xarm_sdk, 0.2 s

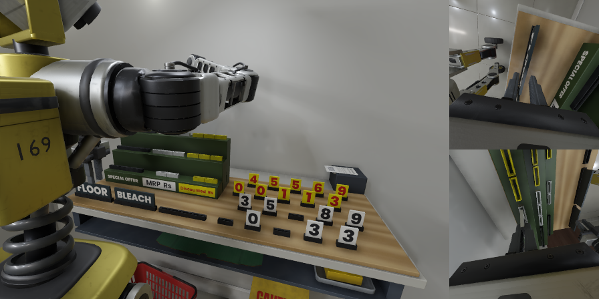R 555 -95 277, 4 25 -97, -98 17 0, 5. L 329 157 93, 0 0 -100, 98 -17 0, 22. Base. Camera -298 -344 399, 96 10 -28, 11 -99 2
right.set_servo_cartesian([555.4, -95.5, 276.9, 179.9, 14.8, -100.1])
right.set_gripper_position(36)
left.set_servo_cartesian([328.6, 156.9, 93.2, 179.9, -0.2, 79.9])
left.set_gripper_position(168)
base.move(0.0, 0.0, 0.0)

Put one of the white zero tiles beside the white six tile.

right.set_servo_cartesian([555.4, -95.5, 266.5, 179.9, 14.8, -100.1])
right.set_gripper_position(0)
left.set_servo_cartesian([328.7, 156.8, 93.2, 179.9, -0.2, 79.9])
